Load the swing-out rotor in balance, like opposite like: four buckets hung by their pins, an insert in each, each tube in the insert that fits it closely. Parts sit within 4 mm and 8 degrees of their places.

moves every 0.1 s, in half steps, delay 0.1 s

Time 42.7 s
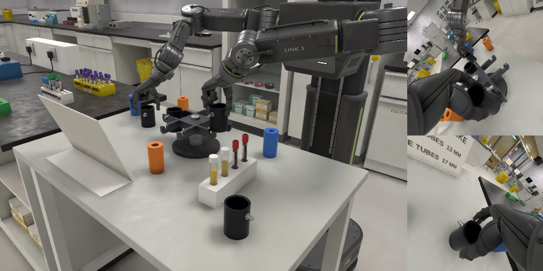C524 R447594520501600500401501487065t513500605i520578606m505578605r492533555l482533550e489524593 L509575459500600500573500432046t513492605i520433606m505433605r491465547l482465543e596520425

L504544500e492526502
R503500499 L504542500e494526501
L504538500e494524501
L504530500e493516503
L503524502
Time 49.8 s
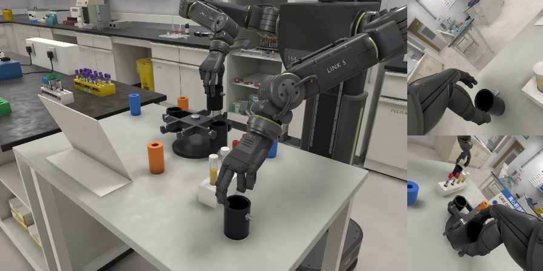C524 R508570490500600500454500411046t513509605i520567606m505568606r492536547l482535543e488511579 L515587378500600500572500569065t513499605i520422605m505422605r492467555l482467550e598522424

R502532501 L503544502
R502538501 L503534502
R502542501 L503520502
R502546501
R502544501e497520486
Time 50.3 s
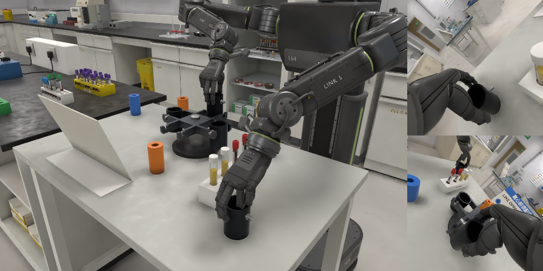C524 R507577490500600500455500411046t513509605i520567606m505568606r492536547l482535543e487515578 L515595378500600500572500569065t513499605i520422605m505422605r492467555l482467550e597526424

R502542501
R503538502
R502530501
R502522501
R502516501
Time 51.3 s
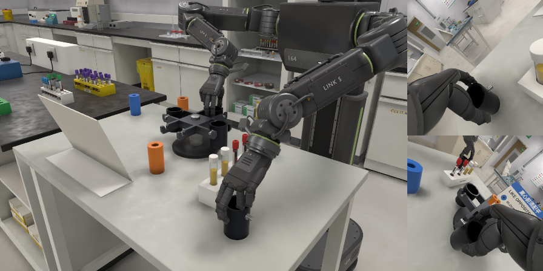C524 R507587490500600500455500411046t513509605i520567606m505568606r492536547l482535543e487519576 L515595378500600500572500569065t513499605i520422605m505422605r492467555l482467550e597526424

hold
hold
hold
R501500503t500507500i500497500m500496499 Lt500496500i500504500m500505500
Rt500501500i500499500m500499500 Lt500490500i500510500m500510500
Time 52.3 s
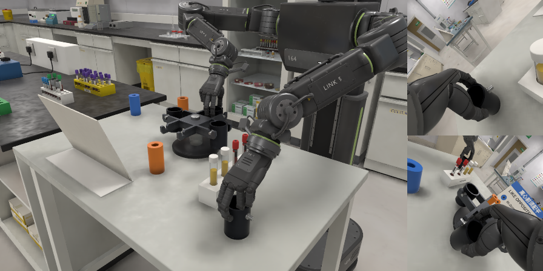C524 R507587490500600500455500411051t513506605i520570606m505570606r492536547l482535543e487520577 L515595378500600500572500569048t513492605i520431606m505431606r492467555l482467550e597526424

Ri500508500r500499503l501498503 Ll501500498
Rt500496500r500497504l500498504 Lt500490499i500507500m500507499r500500498l501500498
Rr500499505l500499502 Lr500500498
Rm500503500l500500501 Lt500490499r500500498l500500498
Rm500504499r500500502l500500501 Lr500500498l500500498
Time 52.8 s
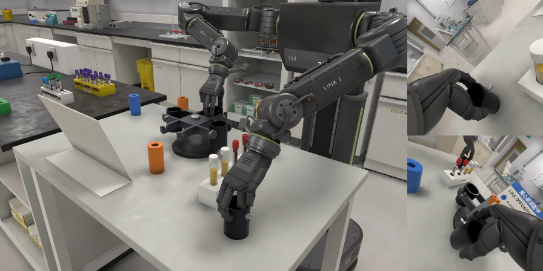C524 R507587490500600500455500411064t513500605i520578606m505576606r492534552l482533546e487520577 L515595378500600500572500569046t513490604i520431606m505431605r492467551l483467547e597526424

Rr500500502
Rm500504499l500500501 Lt500489499r500500498l500499498
Rr500500502l500500501
Rm500505500l501500501
Rl501500501
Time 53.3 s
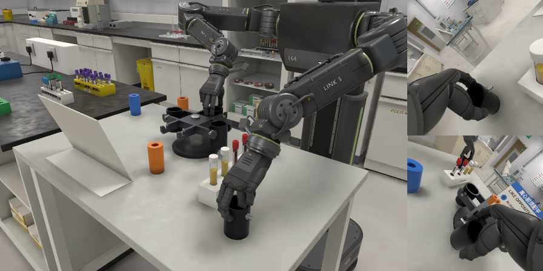C524 R507587490500600500455500411065t513500605i520578606m505576605r492534555l482533548e487520577 L515595378500600500572500569046t513490604i520431606m505431605r492467549l482466544e597526424

R503492499l500500501 L501490503r500499499l500499499
R503474499m500505500l500500502 L501472503
R498452506 L500444504
R488430523500502500500m500501500 L498408511
R473422549500504500500m500498500e514464571 L495378523501498503500r500499499
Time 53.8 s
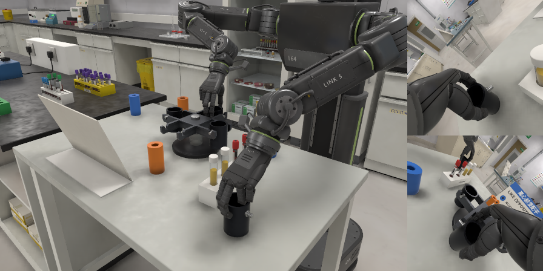C524 R507583490500600500454500411067t513500605i520578606m506581605r492534556l482533550e487517579 L515591378500600500572500569046t513490604i520431606m505431605r492466548l482465543e598522424

R453434584500506500500m500497500e524480611 L485360542
R436454611500508500500 L473362568500496500500
R424472630500510500500 L457378596
R420484636500510500500 L445404619501496498500t501489499r499499500
R418490640501512498500 L437434635500496500500
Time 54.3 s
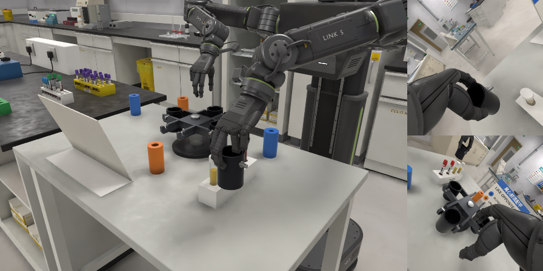C524 R496572508499600500450499413066t513500605i520578606m505579605r492534556l482533550e495518606 L510566389500600500571500570046t513490604i520432606m505431605r492465547l482465543e599508426

R420496636501510498500 L433460645500496500500e442460546
R425502628500510500500 L431482648500496500500e432470554
R436512611 L429496652500496500500e426488557
R450522585502506501500 L429504652500496500500e423506557
R469526556 L429508652502496501500e421512564
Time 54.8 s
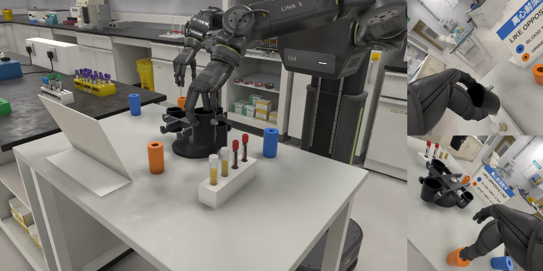C524 R482572533500600499445499416066t513500605i520578606m505579605r492534556l482533550e511529628 L496560418500600500569500572046t513490604i520432606m505431605r491464547l482465543e586502436

R483518530 L430510650502496501500e418514573
L432514647e418518580
L437518640e422534578
R503500502 L445522624502498501500e432550568
L458528595e449558550
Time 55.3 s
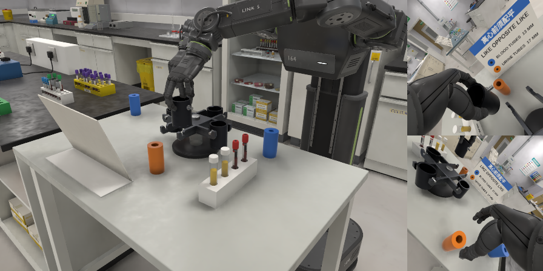C524 R478575538500600500444500417066t513500605i520578606m505579605r492534556l482533550e513531630 L482563447500600500567500574046t513490604i520432606m505431605r491464547l482465543e571507450

L475528562e464550534
L488520533e478534519
L498508515499500502500e489518510
hold
L503498502
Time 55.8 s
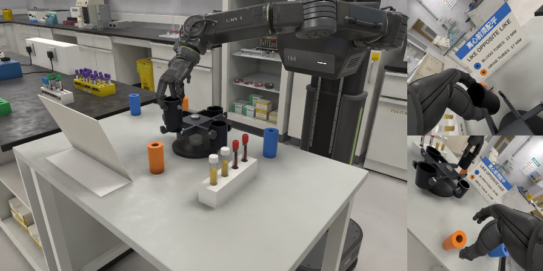C524 R478575538500600500444500417066t513500605i520578606m505579605r492534556l482533550e513530630 L477567457500600501567500575046t513490604i520432606m505431605r491464547l482465543e567513454

hold
hold
hold
hold
R504496498 L504496498
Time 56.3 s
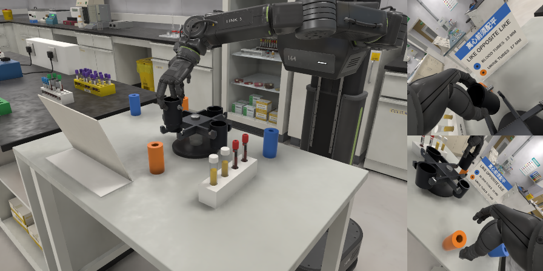C524 R478575538500600500444500417066t513500605i520578606m505579605r492534556l482533550e513530630 L477568457499600500567500575046t513490604i520432606m505431605r491464547l482465543e567513454

L505496496
hold
L506498499
L504498500
hold
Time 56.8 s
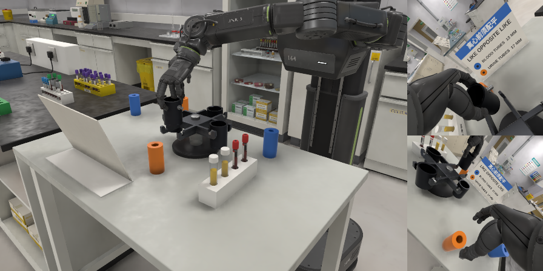C524 R479575538500600500444500417066t513500605i520578606m505579605r492534556l482533550e513530630 L478568457499600500567500575046t513490604i520432606m505431605r491464547l482465543e567513454

hold
hold
L502508501
L502516501
L502524501e492530502
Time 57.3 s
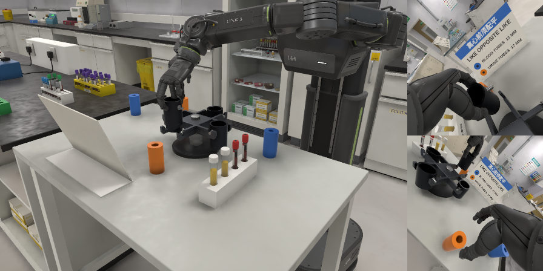C524 R479575538500600500444500417066t513500605i520578606m505579605r492534556l482533550e513530630 L478568457499600500567500574046t513490604i520432606m505431605r491464547l482465543e567514454

L503528499e498536496
L503532499e498540496
L506538499e495544497
L504542500e497548498
L504546500e497556498
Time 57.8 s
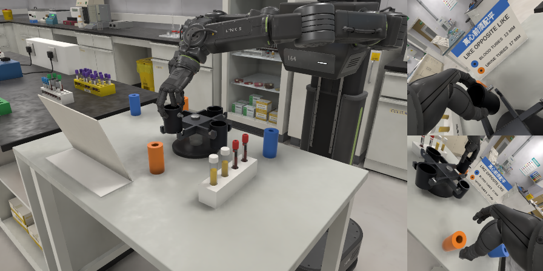C524 R479575538500600500444500417066t513500605i520578606m505579605r492534556l482533550e513531630 L477575457500600500567500575046t513490604i520432606m505431605r491464547l482465543e567521453

L503544499e500556500
L503542499e502554501
L504538500
L504530500
L504522500
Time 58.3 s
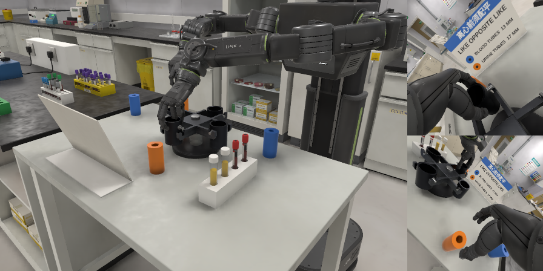C524 R478575538500600500444500417066t513500605i520578606m505579605r492534556l482533550e513530630 L477583457500600500567500575046t513490604i520432606m505431605r491464547l482465543e567530453

L504514500
L503508499
hold
hold
hold
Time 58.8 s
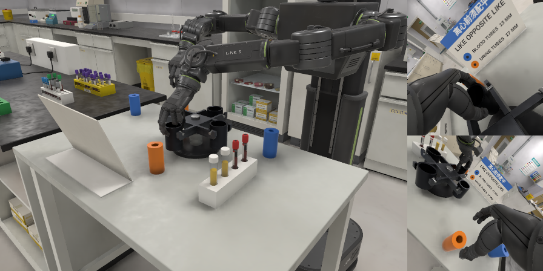C524 R478575538500600500444500417066t513500605i520578606m505579605r492534556l482533550e513530630 L477586457499600500567500575046t513490604i520432606m505431605r491464547l482465543e567532453

hold
R502516501t500501500m500499500 Lt500492499i500504499m500504499
R503532502500498500500t500504500i500499500m500498500l500500499 L504496500t500497500i500501500m500502500
R503542502t500501500m500499500l501500500 Lt500501500i500499500m500499500
R503540502t500503500m500498500 L504490500t500501500i500498500
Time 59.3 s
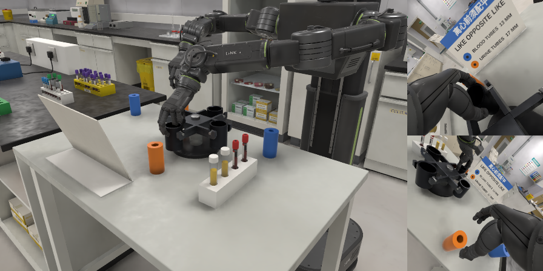C524 R478578538500600500444500417063t513502605i520578606m505577605r492534556l482533550e513530630 L477586457499600500567500574048t513491604i520431605m505431605r491464547l482465543e567532453

R504528500t500499500m500501500l500500501 L504476500t500502500i500498500m500498500
Rm500501500 L507460500t500502500i500498500m500497500
Rm500501500 L526440500500506500500t500505500i500495500m500494500r500501501l500500501e517462470
L554428501500516500500t500507500i500493500m500493500r500502503l500501503e541432443
L595436504500530500500r500501505e572412413
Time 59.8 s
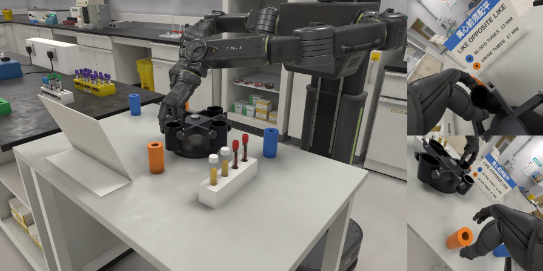C524 R479583538500600500445500417063t513502605i520577606m505578605r492534556l482533551e513530630 L479580457499600500568500574057t513495604i520426605m505426605r491465548l482465544e569526449

Rl500500499 L633456504501544498500t500503500l501502503e604420393
L658476506501556498500r500500502l501501503
L669490506502564497500r500500502
L673496509500568496500
L672500510500572496500r500500502l500500502
